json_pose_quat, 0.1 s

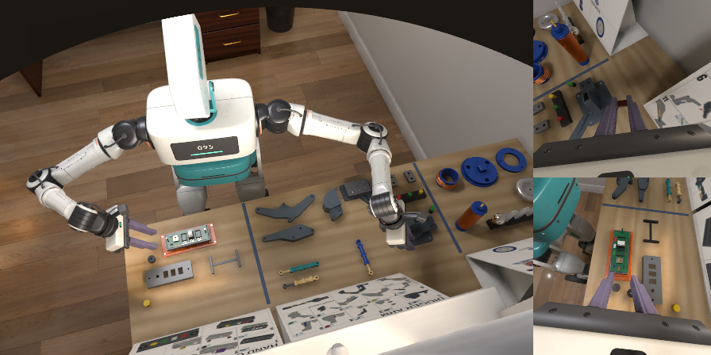R 348 -210 852, -3 50 -87, 100 7 0, 39. L 482 592 875, 15 49 -86, 96 -29 0, 21. Base. Camera 877 108 2062, -50 5 -86, 13 99 -2
{"right": {"position": [0.348, -0.210, 0.852], "rotation": [0.189, -0.660, -0.705, -0.176], "gripper": 0.039}, "left": {"position": [0.482, 0.592, 0.875], "rotation": [0.156, -0.774, -0.576, -0.214], "gripper": 0.021}, "base": [0.000, 0.000, 0.000]}

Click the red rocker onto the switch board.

{"right": {"rotation": [0.188, -0.660, -0.706, -0.176]}, "left": {"position": [0.474, 0.553, 0.879], "rotation": [0.135, -0.820, -0.510, -0.220], "gripper": 0.000}}
